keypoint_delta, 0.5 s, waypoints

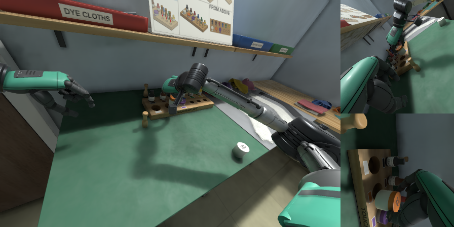R 65 269 453, 36 77 53, -83 1 55, 25, tips 15 19 124, 15 73 125, 7 45 63, -10 42 56, -21 42 51. L -219 239 265, 36 90 24, -75 43 -50, 21, tips 15 -22 124, 15 -71 125, 6 -44 75, -10 -40 66, -22 -39 59. Base. Head -28 20. Camera 1106, 11 62 77, 98 -17 0

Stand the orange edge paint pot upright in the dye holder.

R486512515485500513510500495t501515497i502486498m500500500r499500500l501499501 L500500500497502498503498502t500498500i500500500m500500500r500500500l500500500 B500500500 E504501
